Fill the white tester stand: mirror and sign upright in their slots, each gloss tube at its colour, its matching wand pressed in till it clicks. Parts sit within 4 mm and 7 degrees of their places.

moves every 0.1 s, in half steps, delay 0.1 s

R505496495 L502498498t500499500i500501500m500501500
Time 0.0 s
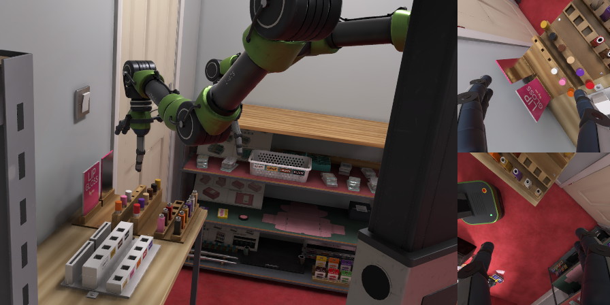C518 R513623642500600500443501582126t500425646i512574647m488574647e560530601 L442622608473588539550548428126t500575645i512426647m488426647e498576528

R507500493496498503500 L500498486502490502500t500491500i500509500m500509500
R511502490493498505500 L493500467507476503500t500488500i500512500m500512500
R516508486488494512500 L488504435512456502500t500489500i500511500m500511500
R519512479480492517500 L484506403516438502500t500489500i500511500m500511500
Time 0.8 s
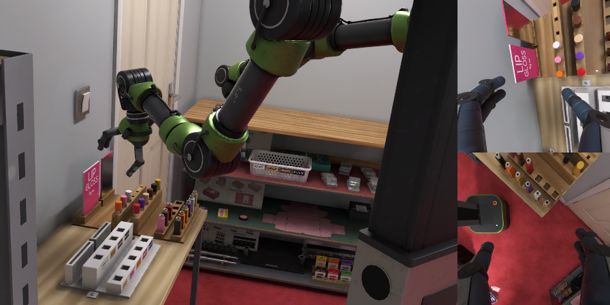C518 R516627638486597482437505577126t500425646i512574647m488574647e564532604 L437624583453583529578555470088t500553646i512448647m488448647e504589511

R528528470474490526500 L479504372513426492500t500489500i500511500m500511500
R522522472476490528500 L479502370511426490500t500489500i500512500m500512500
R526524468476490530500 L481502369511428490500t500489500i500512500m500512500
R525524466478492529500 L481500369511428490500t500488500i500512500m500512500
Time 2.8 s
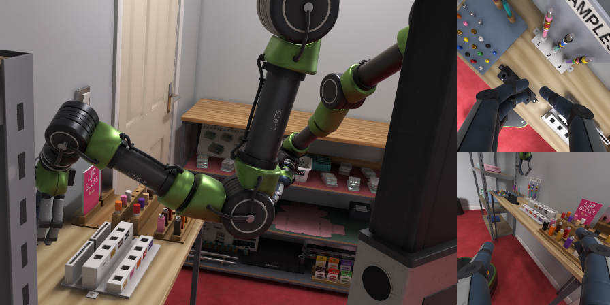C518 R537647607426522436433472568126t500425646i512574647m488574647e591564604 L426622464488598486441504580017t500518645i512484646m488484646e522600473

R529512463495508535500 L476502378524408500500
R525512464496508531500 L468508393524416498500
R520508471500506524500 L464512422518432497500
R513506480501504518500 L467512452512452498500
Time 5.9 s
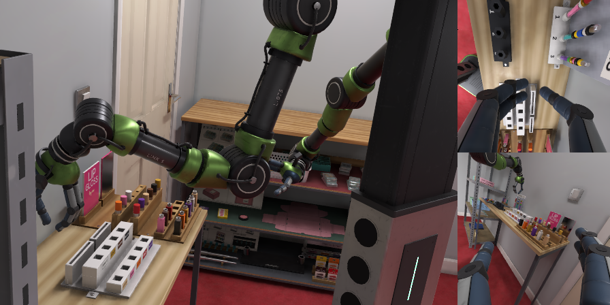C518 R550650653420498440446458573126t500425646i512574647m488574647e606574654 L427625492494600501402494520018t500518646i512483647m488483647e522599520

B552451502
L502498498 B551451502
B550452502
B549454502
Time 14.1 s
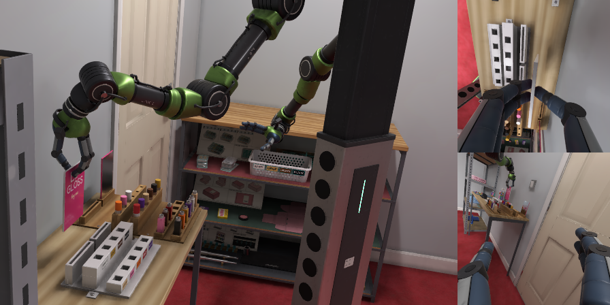C518 R544650766423499436443457570126t500425646i512574647m488574647e599573770 L419619543505600500401505516000t500508644i512491646m488491646e496577598

L510512420
L507526454
L506526483
L503514495
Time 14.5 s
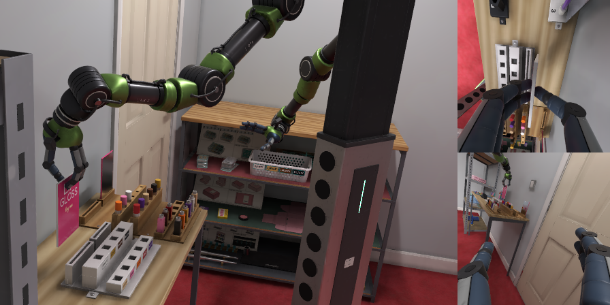C518 R544650766423499436443457570126t500425646i512574647m488574647e599573770 L420620527507600500402507516000t500508644i512491646m488491646e492566588

hold
hold
hold
L519504495
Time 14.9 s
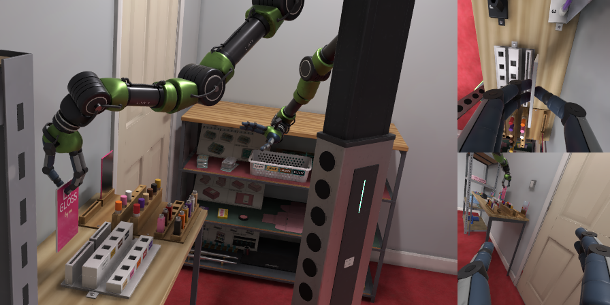C518 R544650766423499436443457570126t500425646i512574647m488574647e599573770 L420622526507600499401507516000t500508644i512491646m488491646e492566587

L538510494498498500500
L547516493
L546514493
L532514495t500488495
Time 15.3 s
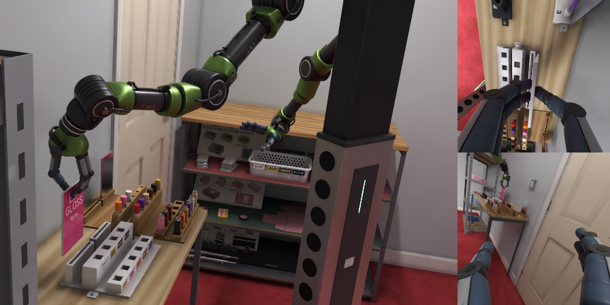C518 R544650766423499436443457570126t500425646i512574647m488574647e599573770 L425624525507600499401507515000t500508644i512491646m488491646e495570588

L518514497
L506518499
L502518500
L502512500
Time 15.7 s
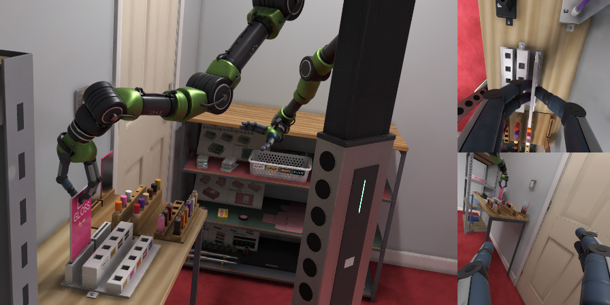C518 R544650766423499436443457570126t500425646i512574647m488574647e599573770 L428627525507600499401507515000t500508645i512491646m488491646e498572589

hold
hold
hold
L504512499500500502500
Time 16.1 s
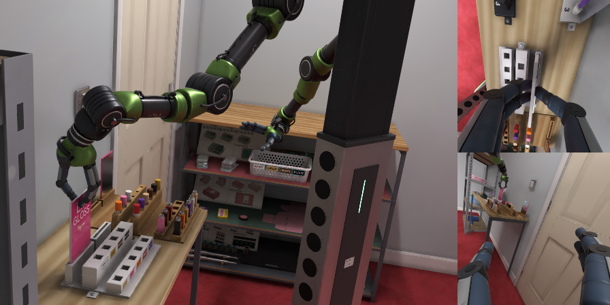C518 R544650766423499436443457570126t500425646i512574647m488574647e599573770 L428629525507600499401507515000t500508645i512491646m488491646e498572589

L502528502
L504542501
L502544502
L502542500
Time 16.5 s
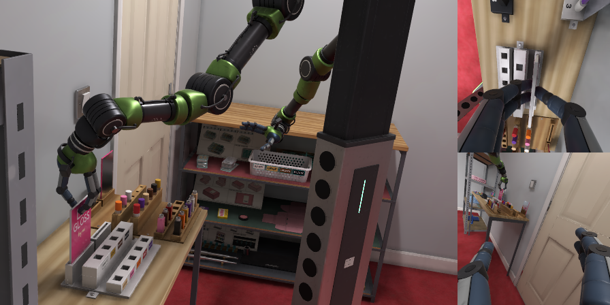C518 R544650766423499436443457570126t500425646i512574647m488574647e599573770 L428635525506600499401506515000t500508645i512491646m488491646e498572589

L502534500t500491496i500509496m500510496
L504522499t500497499i500503499m500503499
Lt500501500i500499500m500499500
Lt500502500i500498500m500498500
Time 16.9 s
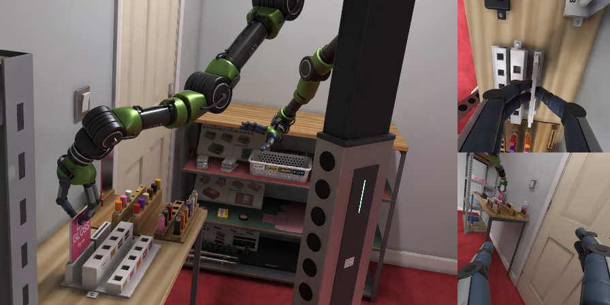C518 R544650766423499436443457570126t500425646i512574647m488574647e599573770 L428640525506600499401506515001t500509645i512491646m488491646e497571588

Lt500503500i500497500m500497500
Lt500504500i500496500m500496500
Lt500507500i500494500m500494500
hold
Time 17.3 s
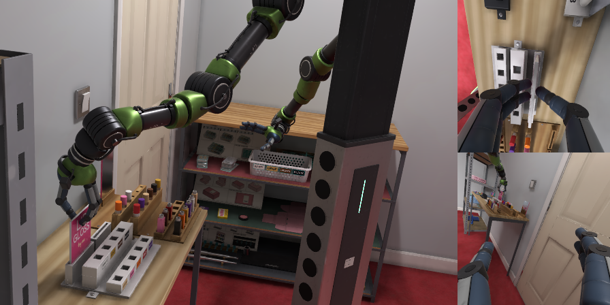C518 R544650766423499436443457570126t500425646i512574647m488574647e599573770 L428641525506600499401506515008t500512645i512487646m488487646e497571588

hold
hold
L502494502
L502474502
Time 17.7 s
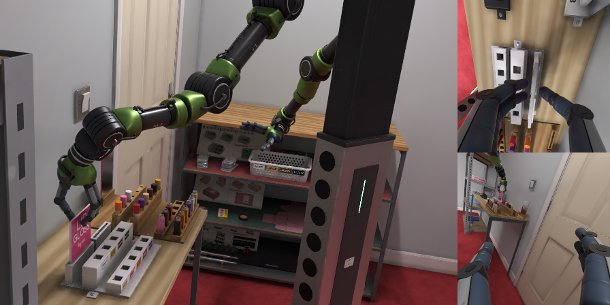C518 R544650766423499436443457570126t500425646i512574647m488574647e599573770 L428641525506600499401506515017t500517645i512483646m488483646e497571588

L503452504
L507442521
L511446547
L514464583502500502500
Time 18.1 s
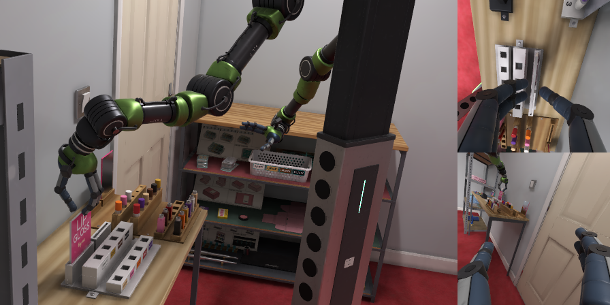C518 R544650766423499436443457570126t500425646i512574647m488574647e599573770 L429633527506600499401506515017t500517645i512483646m488483646e498573590

L516480609
L513492628503500504500
L507496630
L503496631501502504500
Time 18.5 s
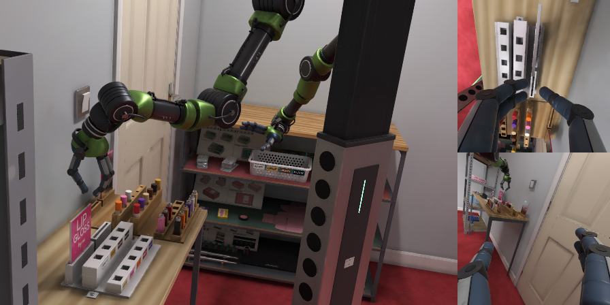C518 R544650766423499436443457570126t500425646i512574647m488574647e599573770 L430629547504600499401504515017t500517645i512483646m488483646e505585603

L499498630501502504500
L497498630503500506500
L493498628
L493496628503500504500
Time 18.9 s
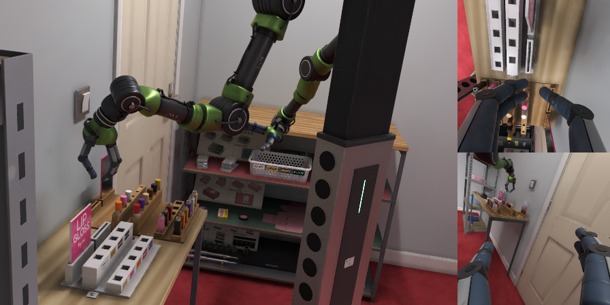C518 R544650766423499436443457570126t500425646i512574647m488574647e599573770 L430629570501600499401501515017t500517645i512483646m488483646e512593618

L493496630503500506500
L493498628501500506500
L493498628501500506500
L491498629
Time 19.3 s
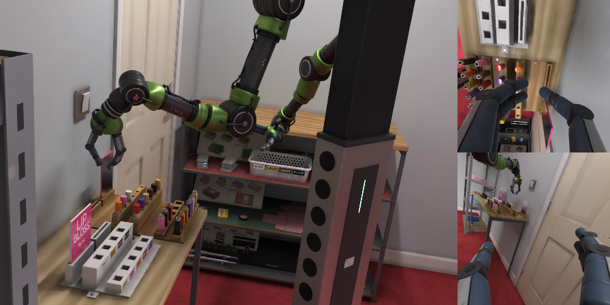C518 R544650766423499436443457570126t500425646i512574647m488574647e599573770 L428629594498600500401498515017t500517645i512483646m488483646e519598629

L487496629503500504500
L480496626503500504500
L476498623503500506500
L474500615
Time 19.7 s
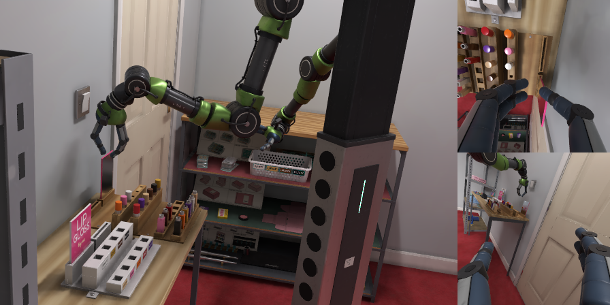C518 R544650766423499436443457570126t500425646i512574647m488574647e599573770 L425629617496600500401496515017t500517645i512483646m488483646e523599636

L476506600
L484516569
L490524540
L498522516
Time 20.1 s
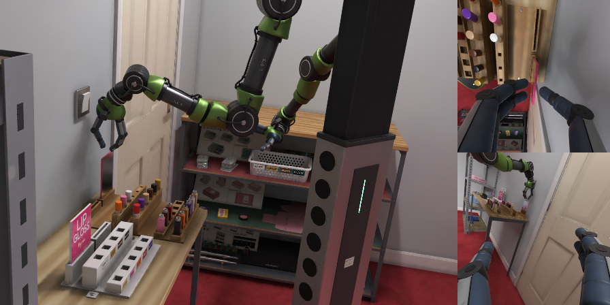C518 R544650766423499436443457570126t500425646i512574647m488574647e599573770 L420630634495600500401495515017t500517645i512483646m488483646e523600640

L501512504
hold
hold
hold
L502516498
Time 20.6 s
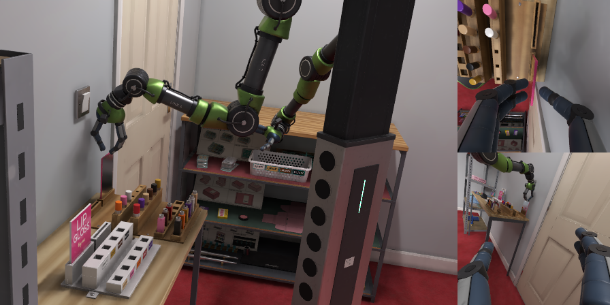C518 R544650766423499436443457570126t500425646i512574647m488574647e599573770 L420633635495600501401495515017t500517645i512483646m488483646e524600640

L502532498500502500500t500498500i500503500m500503500
L502542498t500498499i500502499m500502499
L502538498t500498500i500502500m500503500
L502526498t500497499i500502499m500503499
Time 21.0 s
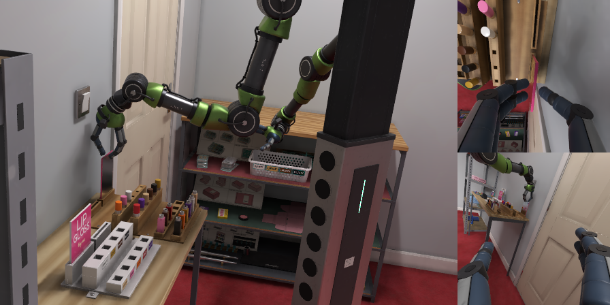C518 R544650766423499436443457570126t500425646i512574647m488574647e599573770 L420638635495600501401495516014t500516645i512485646m488485646e525600640

Lt500492497i500506498m500506498
Lt500500501i500501500m500501500
Lt500498500i500502500m500502500
Lt500500503i500501502m500501502
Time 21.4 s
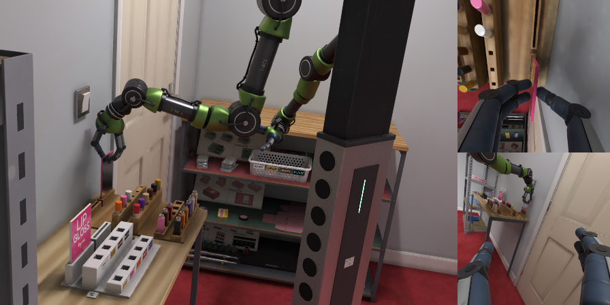C518 R544650766423499436443457570126t500425646i512574647m488574647e599573770 L420641635495600501401495516005t500511643i512488645m488489645e525600640

Lt500498501i500502501m500502501
L502498500t500497501i500503501m500503501
Lt500495500i500505500m500505500
Lt500495500i500505500m500505500
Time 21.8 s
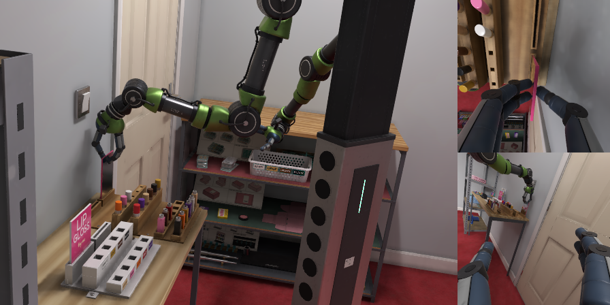C518 R544650766423499436443457570126t500425646i512574647m488574647e599573770 L420641635495600501401495516004t500511645i512489647m488490647e525600640

Lt500499499i500501499m500502499
Lt500493496i500505497m500506497
Lt500487493i500509495m500510495
Lt500484491i500512494m500512494
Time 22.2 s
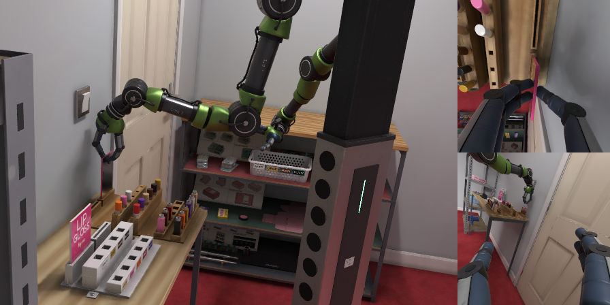C518 R544650766423499436443457570126t500425646i512574647m488574647e599573770 L420641635495600501401495516002t500510646i512491647m488491647e525600640

Lt500485492i500512495
hold
hold
L502472500
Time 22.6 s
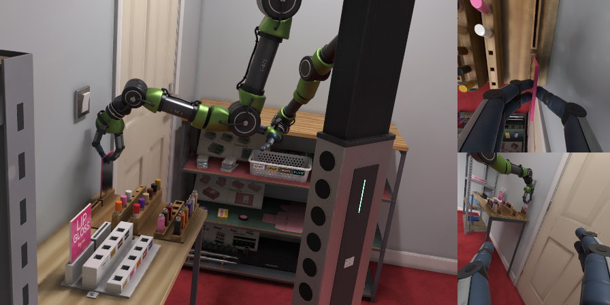C518 R544650766423499436443457570126t500425646i512574647m488574647e599573770 L420641635495600501401495516000t500508644i512492646m488492646e525600640

L503448495
L509430478
L518432455
L527446421500500498500
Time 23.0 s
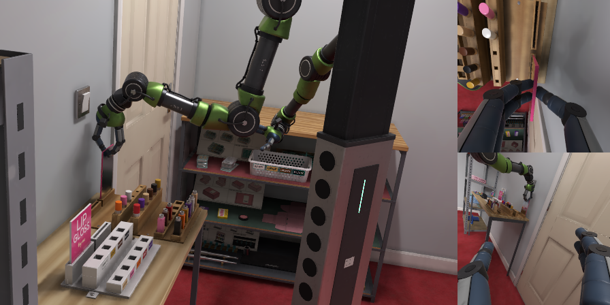C518 R544650766423499436443457570126t500425646i512574647m488574647e599573770 L420634634495600501401495516000t500508644i512491646m488492646e524600640

L533460394499500496500
L532470374499500494500
L525474367499500492500t500487494m500512495
L519476366499500492500
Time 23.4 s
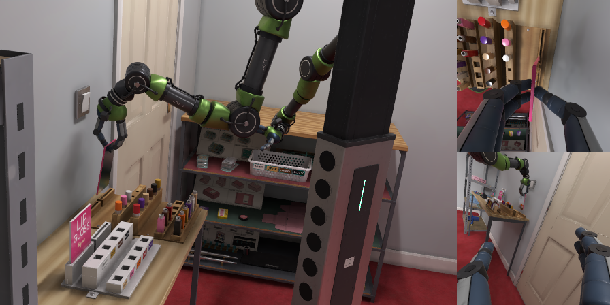C518 R544650766423498436443457570126t500425646i512574647m488574647e599573770 L425626617496600501401496516000t500508644i512491646m488492646e523599636

L515476366499500492500
L513474367497500492500
L511474367497500492500
L507472366497500492500
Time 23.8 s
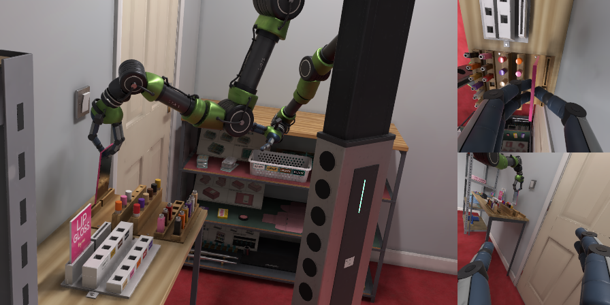C518 R544650766423499436443457570126t500425646i512574647m488574647e599573770 L428622593501600500401501516000t500508644i512491646m488492646e516597628

L501474368499500494500
L492480376499500496500
L486490391499500496500
L489512423
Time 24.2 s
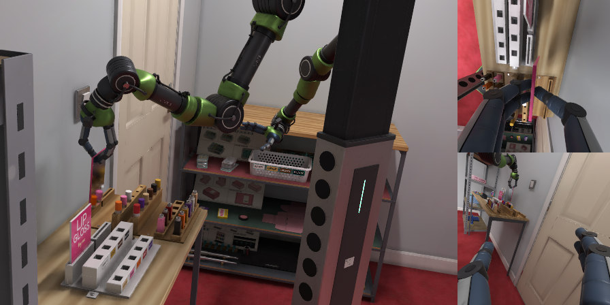C518 R544650766423499436443457570126t500425646i512574647m488574647e599573770 L427618569505600500401505516000t500508644i512491646m488492646e507591615

L494530458
L500528484
L501514496
hold
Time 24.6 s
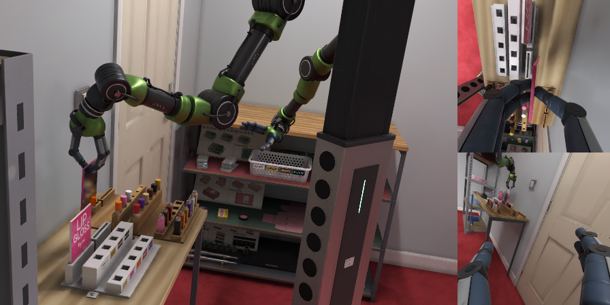C518 R544650766423499436443457570126t500425646i512574647m488574647e599573770 L425622559507600500402507516000t500508644i512491646m488492646e503587610

hold
hold
L520504497498500498500m500513494
L536510497
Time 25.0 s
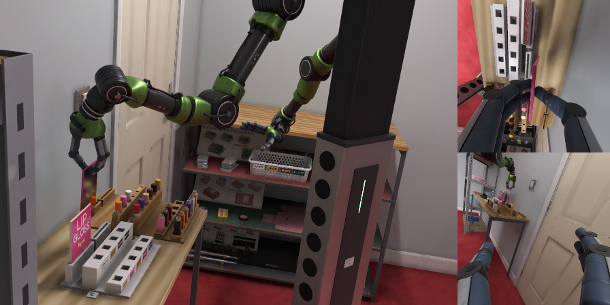C518 R544650766423499436443457570126t500425646i512574647m488574647e599573770 L425623559506600499402507516000t500508644i512491646m488492646e504587610

L546514495497500496500
L546514493
L532512495
L518514497500500498500
